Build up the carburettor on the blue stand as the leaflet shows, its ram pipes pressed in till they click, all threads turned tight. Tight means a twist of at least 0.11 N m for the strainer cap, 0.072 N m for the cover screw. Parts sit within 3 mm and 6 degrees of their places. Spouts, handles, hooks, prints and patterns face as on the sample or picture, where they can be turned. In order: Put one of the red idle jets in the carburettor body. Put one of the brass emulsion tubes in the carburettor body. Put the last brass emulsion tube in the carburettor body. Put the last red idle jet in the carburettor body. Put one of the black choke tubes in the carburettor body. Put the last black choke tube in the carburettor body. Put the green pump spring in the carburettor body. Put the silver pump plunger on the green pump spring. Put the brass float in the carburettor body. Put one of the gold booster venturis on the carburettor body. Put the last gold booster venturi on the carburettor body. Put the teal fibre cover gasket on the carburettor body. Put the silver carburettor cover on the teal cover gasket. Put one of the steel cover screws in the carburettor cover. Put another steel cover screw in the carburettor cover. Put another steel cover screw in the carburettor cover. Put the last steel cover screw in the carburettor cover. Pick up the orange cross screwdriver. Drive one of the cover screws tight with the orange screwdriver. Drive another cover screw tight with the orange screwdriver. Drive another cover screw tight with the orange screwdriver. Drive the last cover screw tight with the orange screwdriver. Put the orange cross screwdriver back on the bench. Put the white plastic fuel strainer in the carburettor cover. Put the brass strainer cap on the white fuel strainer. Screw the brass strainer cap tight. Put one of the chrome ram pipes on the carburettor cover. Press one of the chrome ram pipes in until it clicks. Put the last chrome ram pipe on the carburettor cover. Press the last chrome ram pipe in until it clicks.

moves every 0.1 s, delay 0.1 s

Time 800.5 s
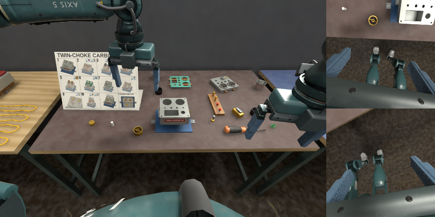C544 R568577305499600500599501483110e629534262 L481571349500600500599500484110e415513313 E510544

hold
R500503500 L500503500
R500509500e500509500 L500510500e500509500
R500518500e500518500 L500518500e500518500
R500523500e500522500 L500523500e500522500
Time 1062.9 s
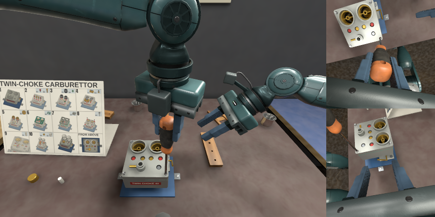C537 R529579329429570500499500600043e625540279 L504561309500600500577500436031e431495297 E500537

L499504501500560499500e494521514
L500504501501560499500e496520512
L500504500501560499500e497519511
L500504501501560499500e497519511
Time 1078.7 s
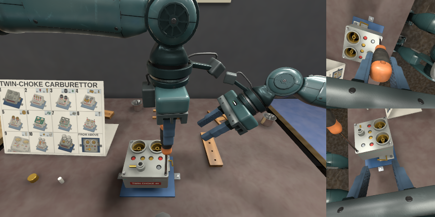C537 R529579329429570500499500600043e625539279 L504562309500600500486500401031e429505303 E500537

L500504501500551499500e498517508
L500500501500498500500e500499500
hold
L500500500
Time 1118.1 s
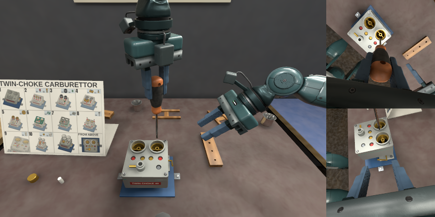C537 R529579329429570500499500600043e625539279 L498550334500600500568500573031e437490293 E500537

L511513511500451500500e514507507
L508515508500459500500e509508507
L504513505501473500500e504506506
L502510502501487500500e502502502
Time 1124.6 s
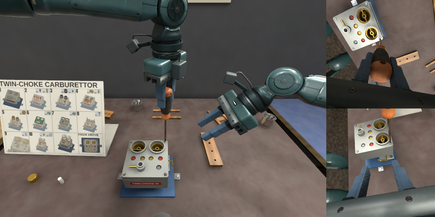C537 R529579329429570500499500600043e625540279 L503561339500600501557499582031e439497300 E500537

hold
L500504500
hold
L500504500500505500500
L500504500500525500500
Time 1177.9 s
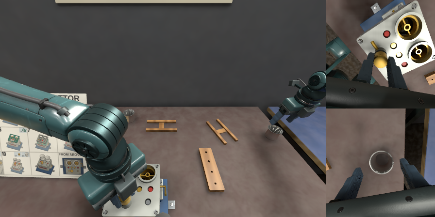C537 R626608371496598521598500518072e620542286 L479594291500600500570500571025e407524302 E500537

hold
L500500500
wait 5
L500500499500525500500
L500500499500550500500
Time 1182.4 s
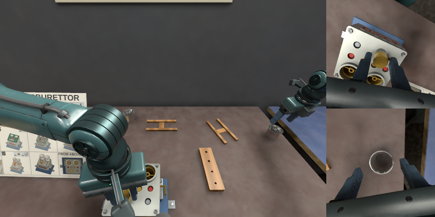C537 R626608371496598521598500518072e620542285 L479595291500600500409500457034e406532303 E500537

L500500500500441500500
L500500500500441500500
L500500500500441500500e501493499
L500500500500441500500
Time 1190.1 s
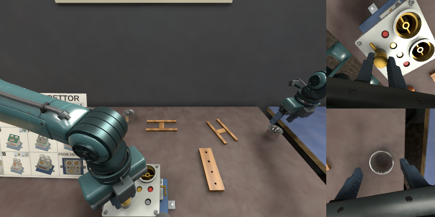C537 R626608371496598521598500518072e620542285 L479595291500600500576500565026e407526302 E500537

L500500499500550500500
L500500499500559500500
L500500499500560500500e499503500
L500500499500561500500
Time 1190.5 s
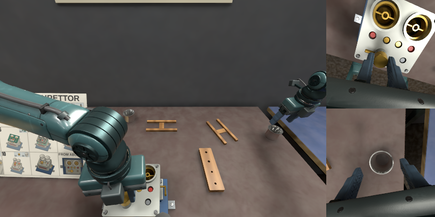C537 R626608371496598521598500518072e620542285 L479595291500600500600500490026e406528302 E500537

L500500499500560500500
L500500499500559500500
L500500499500559500500e500504501
L500500499500559500500
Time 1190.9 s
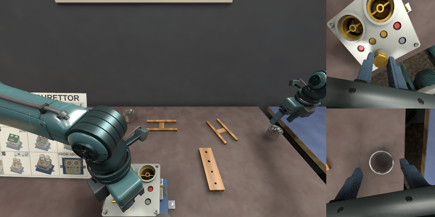C537 R626608371496598521598500518072e620542285 L479596291501600500554500416026e406530303 E500537

L500500499500559500500
L500500499500559500500
L500500499500559500500e500502500
L500500499500560500500
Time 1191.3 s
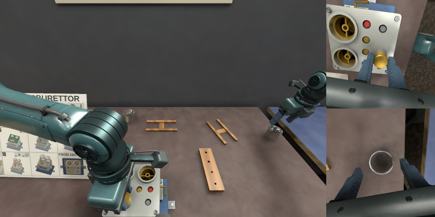C537 R626608371496598521598500518072e620542285 L479596291500600500468500405026e406532303 E500537

L500500499500560500500
L500500499500559500500
L500500499500560500500e501503501
L500500499500560500500
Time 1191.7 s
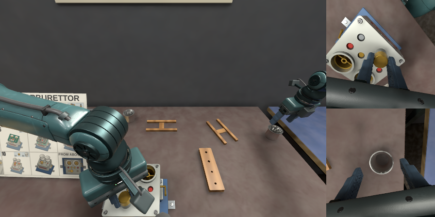C537 R626608371496598521598500518072e620542285 L479596291500600500406500467026e406534303 E500537

L500500499500559500500
L500500499499560500500e500501500
L500500499500559500500
L499500499500558500500
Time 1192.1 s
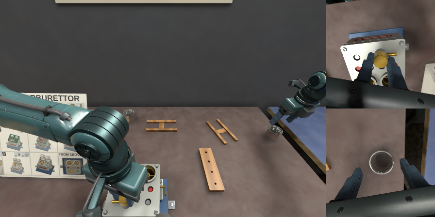C537 R626608371496598521598500518072e620542285 L479595291500600500415500553026e406534304 E500537

L499500499499557500500
L499500499500551500500
L499500499500541500510e500501500
L499500499499524500508
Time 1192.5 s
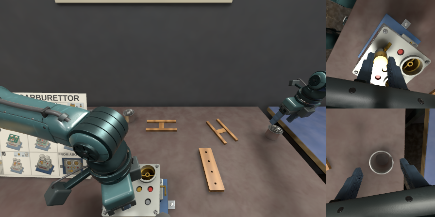C537 R626608371496598521598500518072e620542285 L479596291500600500475500597031e406536304 E500537

L500500500500507500500
hold
L501500500500496500500
L500500500500475500500
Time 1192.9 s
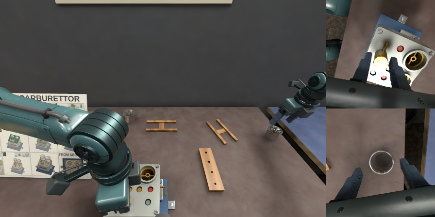C537 R626609371496598521598500518072e620542286 L479596291499600500479500598034e406537304 E500537

L500500500500453500500e500495499
L500500500500443500500
L500500500500441500500
L500500500500441500500
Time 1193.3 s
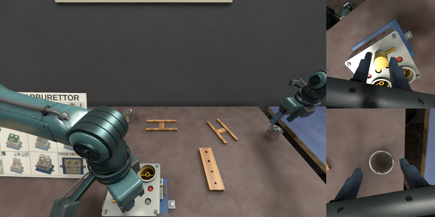C537 R626607371496598521598500518072e620542286 L479595291500600500416500554034e406534303 E500537

L500500500500441500500
L500500500500441501500e500494500
L500500500500441501500
L500500500500441500500
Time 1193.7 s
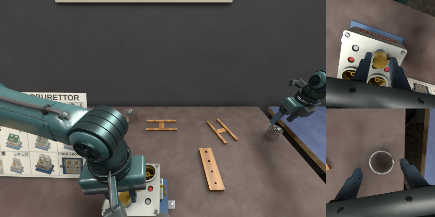C537 R626607371496598521598500518072e620542285 L479595291499600499405499468034e406533303 E500537

L500500500500441500500
L499500500500441500500
L500500500500441500500e500493499
L500500500500441500500
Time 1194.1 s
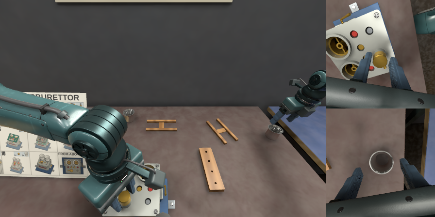C537 R626608371496598521598500518072e620542285 L479595291500600499467499406034e405532303 E500537

L500500500500442500500
L500500500500441500500
L500500500500442501500
L500500500500441501500e502493500
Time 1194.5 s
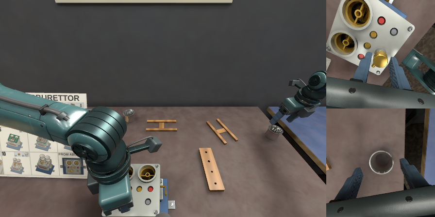C537 R626608371496598521598500518072e620542286 L479596291500600500553500415034e406531303 E500537

L500500500500441500500
L500499500500442500500
L500500500500441500500
L500500500500441500500
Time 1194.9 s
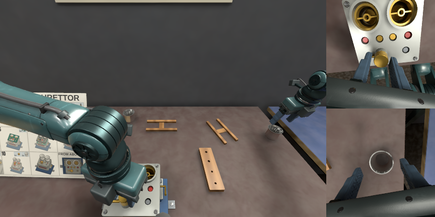C537 R626608371496598521598500518072e620542286 L479595291500600500599500488034e406528303 E500537

L500500500500443500500e501492499
L500500500500450500500
L501500500501459500466
L500500500500476500500
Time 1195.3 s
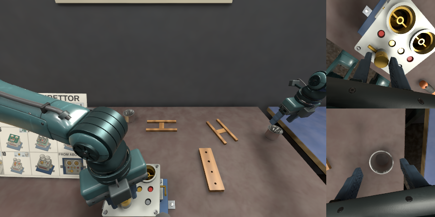C537 R626608371496598521598500518072e620542286 L479596291500600500580500560030e407526303 E500537

L500500500500492500500
hold
hold
hold
L499500499500526500500
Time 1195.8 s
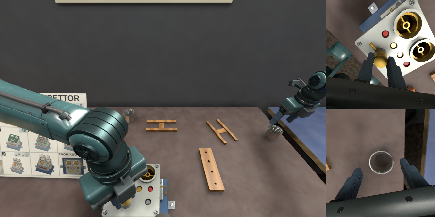C537 R626608371496598521598500518072e620542286 L479596291500600500576500566025e407526302 E500537

L499500499500550500500
L499500499500558500500
L499500500500559500500e499503500
L499500500500560500500
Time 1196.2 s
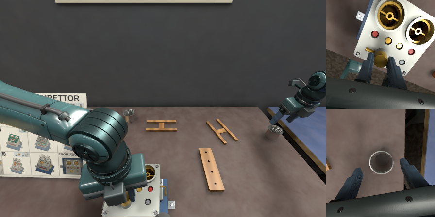C537 R626608371496598521598500518072e620542285 L479596291500600500600500501025e406528303 E500537

L500500500500560500500
L500500499500560500500
L500500499500559500500e499502500
L500500499499558500500
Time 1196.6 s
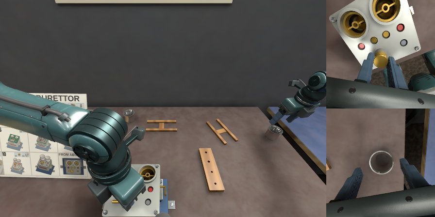C537 R626608371496598521598500518072e620542285 L479596291500600500563500422025e406530303 E500537

L500500499499559500500
L500500499500559500500e500504501
L500500499499559500500
L500500499499559500500
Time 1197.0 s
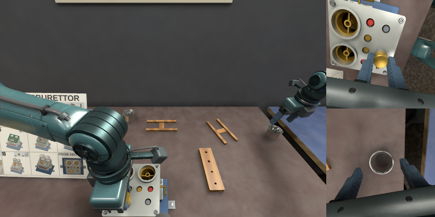C537 R626608371496598521598500518072e620542285 L479596291500600500478500402025e406532303 E500537

L500500499499558500500e500501500
L500500498499550500500
L500500498499543500500
L500500498499540500500
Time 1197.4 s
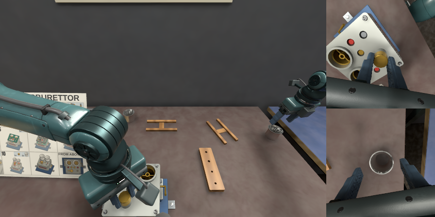C537 R626608371496598521598500518072e620542285 L479595291500600500415500447025e406533303 E500537

L500500498499538500500
L500500498500529500500
L500500500500490500500
L500500501
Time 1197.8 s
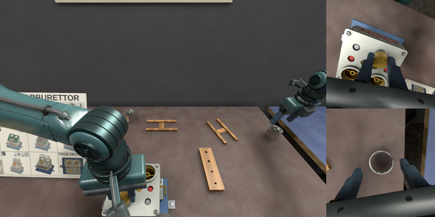C537 R626608371496598521598500518072e620542285 L479595291500600500401500487026e406534303 E500537

hold
hold
hold
L500500501500500500510
L500500501500500500508
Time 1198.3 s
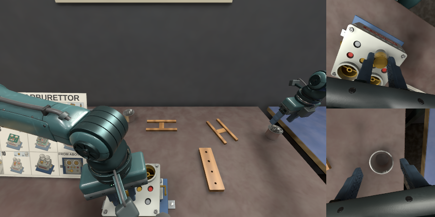C537 R626608371496598521598500518072e620542286 L479595291500600499404500472026e406534303 E500537

hold
hold
R500501501 L500497500
R500504502 L500492500
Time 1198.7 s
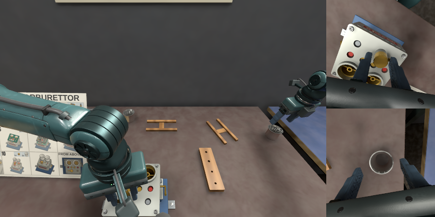C537 R626608371496598521598500518072e620542286 L480595291500600499404500472034e405534303 E500537

R500508503 L499485501500498500500
R500509503 L499478503500493500500
R500507502 L498476511499487500500e494485494
L495479526497478499500e487488490
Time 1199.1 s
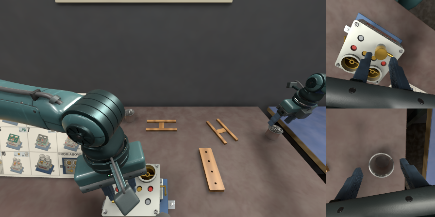C537 R626611372496598520598500518072e619543287 L479586293501600499408500462034e404529302 E500537

L492485539496470498538
L491492546496463497500
L491499550497459496500
R500500500500499500500 L491505549498457496500
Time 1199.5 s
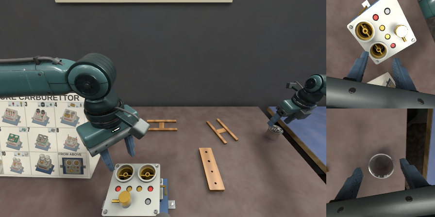C537 R626611372496598521598500518072e619543287 L475582313507600495440500420055e398529298 E500537

L492509549498455495500e495505497
L493511547499455494500
L492513547500454494500
L492516546501454495500
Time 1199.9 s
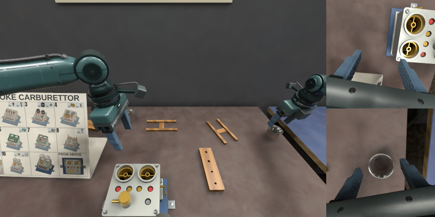C537 R626611372496598521598500519072e619544287 L471587334517598501506500400072e396533297 E500537

L493517545502454495500
L493519545503453495500e504506504
L493518545504454495500e506503505
L492517546505455496500e512503509
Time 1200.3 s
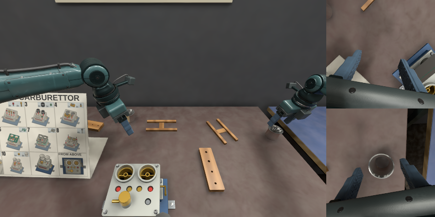C537 R626611372496598521598500519072e619544287 L467595354518597517570500428072e398536299 E500537

L491518547505454497500
L491518548505455498500
L490517549506456499500
L489516549506457499500
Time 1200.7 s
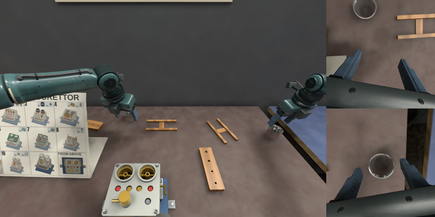C537 R626611372496598521598500519072e619543287 L462602375503595532599500489072e408539305 E500537

L489515549506460500500e541509519
L490515546505465501500e547510518
L491512541504472502500
L494509530503481501500
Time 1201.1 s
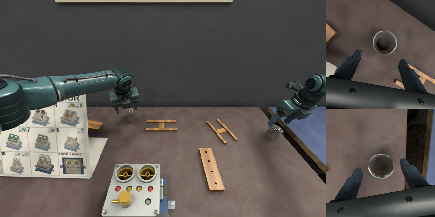C537 R626611372496598521598500519072e619543287 L457609395483592536591500542072e427544313 E500537

L497506519502489501500
R500500500 L500502509501495501500
hold
hold
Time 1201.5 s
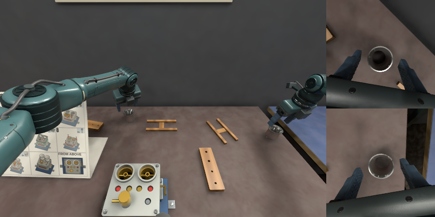C537 R626611372496598521598500519072e619544287 L456610400479591535586500552072e436547314 E500537

L500500500
R500501500
R500505499
R499509499
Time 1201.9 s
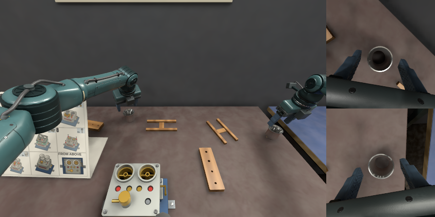C537 R626612372496598521598500519072e619544287 L456610400479591535586500551072e436547314 E500537

R499512499
R499514499
R500514500
R500512500
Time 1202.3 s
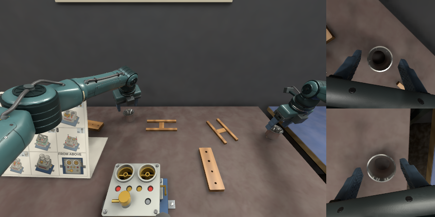C537 R626618372496598521598500519072e618546288 L456610400479591535586500551072e436547314 E500537

R500510500
R500507500
hold
hold
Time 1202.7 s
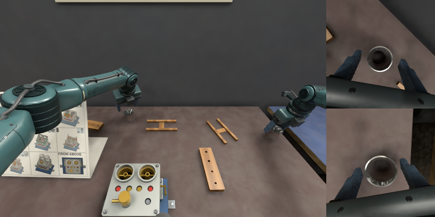C537 R625621372495598521598500519072e618548288 L456610400479591535586500551072e436547314 E500537

R500500500500501500478
hold
hold
hold
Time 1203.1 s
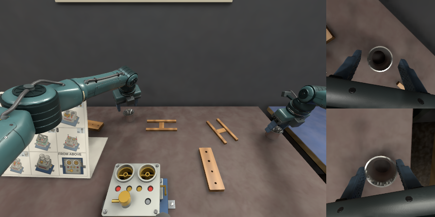C537 R625621372496598521598500518057e618548288 L456610400479591535586500551072e436547314 E500537

hold
hold
R500494500500499500493
R498486499500499500504
R487476494500498500500
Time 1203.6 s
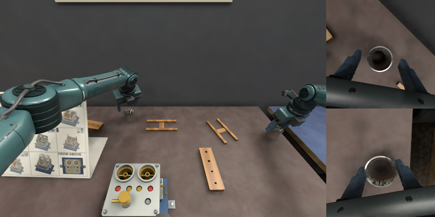C537 R625618372495598521598500519057e618547287 L456610400479591535586500551072e436547314 E500537

R474469488500496500500e513480483 Le500501500
R461469481500493500500e514479480
R451472477500492500500
R448477475499491500500
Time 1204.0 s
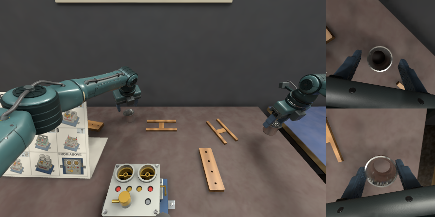C537 R609605364495598521596499528057e625539279 L456610400479591535586500551072e436548314 E500537

R445479474499490501500
R443481473500489501500
R444484474500489500500e499491500
R443485474499489500500e496490505
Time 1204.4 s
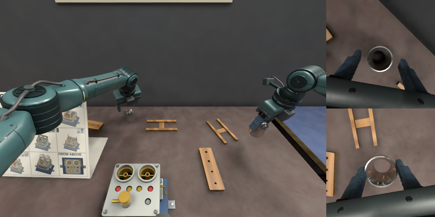C537 R585597352492598520590499543057e626536276 L456610400479591535586500551072e436547314 E500537

R443485474499488501500e494490508
R443485475499488501500
R443483475500488500500
R443483475500487500500
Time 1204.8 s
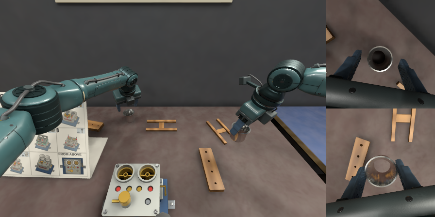C537 R560590341488598518581499558057e622531281 L456610400479591535586500551072e436547314 E500537

R444483475499488501500
R443484475499488501500e477486524
R443486474500488500500e472482525
R443488474500489500500e468483526
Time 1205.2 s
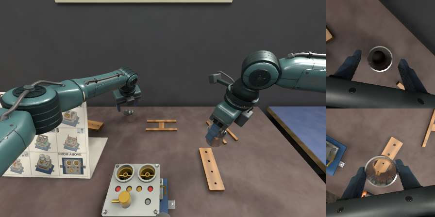C537 R535583330485598515569499572057e612525291 L456610400479591535586500551072e436548314 E500537

R442489474500489500500e463485527
R443491474500490501500e459486525
R444494474499491501500
R444499474499491500500
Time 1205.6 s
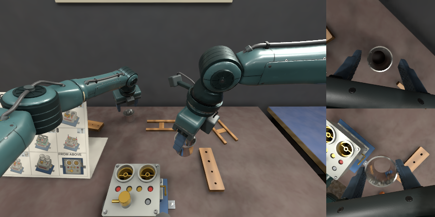C537 R509579318483598512557500582057e593519303 L456611400479591535586500551072e436548314 E500537

R446505475500492500500
R459513481500494501500
R474519488500496501500
R489517495e487503504
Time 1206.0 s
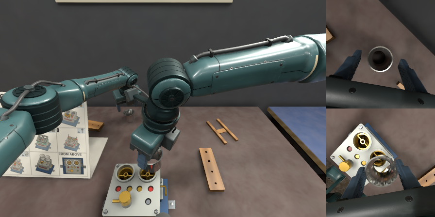C537 R491584309482598510549500587057e576520310 L456611400479591535586500551072e436548314 E500537

R497512499e495503502
R500506500e500503501
hold
hold
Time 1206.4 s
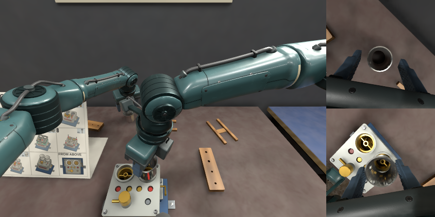C537 R490587309482598511549500587057e574520310 L456610400479591535586500551072e436548314 E500537

hold
R500500501
R500501501
R499503501
R499504501
